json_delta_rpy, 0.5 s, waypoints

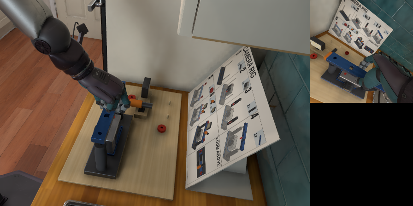R 526 166 173, -4 10 -99, 98 21 -2, 26, tips 15 27 124, 23 68 125, 7 68 125, -10 43 56, -22 42 51. Camera 753 -267 643, -18 72 -68, 94 33 10

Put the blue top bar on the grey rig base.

{"arm": {"position": {"x": 0.1, "y": -0.5, "z": -5.9}, "rotation": {"roll": -0.1, "pitch": -0.2, "yaw": 0.0}, "grip": 0.12, "thumb": {"thumb_x": 4.4, "thumb_y": 35.8, "thumb_z": -15.3}, "index": {"index_x": -1.3, "index_y": -17.7, "index_z": -5.5}, "middle": {"middle_x": -1.1, "middle_y": -17.9, "middle_z": -7.9}, "ring": {"ring_x": -0.4, "ring_y": -0.5, "ring_z": 0.5}, "little": {"little_x": 0.7, "little_y": -0.9, "little_z": 0.8}}}
